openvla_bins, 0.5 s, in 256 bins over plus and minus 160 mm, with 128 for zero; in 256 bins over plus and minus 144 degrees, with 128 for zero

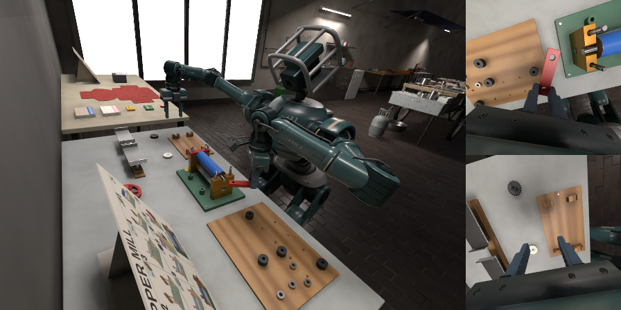R -280 -191 1047, -11 87 48, 83 -19 52, 55. L 63 86 695, -10 88 47, -8 -48 87, 19. Base. Camera 522, 11 -87 -48

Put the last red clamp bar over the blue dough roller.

128 128 128 128 128 128 128 84 82 165 130 109 118 0 128 128 128
